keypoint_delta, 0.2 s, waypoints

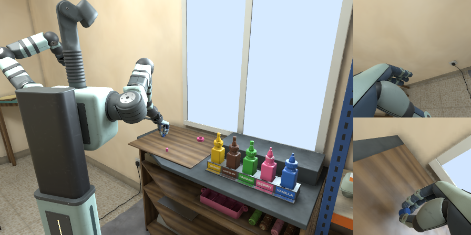R -97 554 1327, 0 100 0, 65 0 76, 8, tips 12 28 105, 20 47 106, 5 49 105, -8 35 51. L -601 199 1347, 0 100 0, -10 0 -99, 81, tips 13 10 103, 18 -89 104, 3 -89 105, -11 -90 102. Base. Camera 593, -1 32 95, 100 2 0

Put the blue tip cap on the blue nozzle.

R536483473505501502494501491t501506498i499496499m500499499r500500500 L500500500500500500499500500 B500500500
